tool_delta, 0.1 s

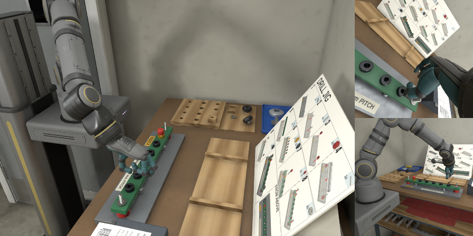R -111 441 528, 0 100 0, 94 0 -35, 18, tips 13 18 91, 14 61 92, 6 36 62. Base. Camera 534, -2 48 88, 100 4 0

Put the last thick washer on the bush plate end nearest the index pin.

R572520499500500485500t500500500i500500500m500500500 B500500500
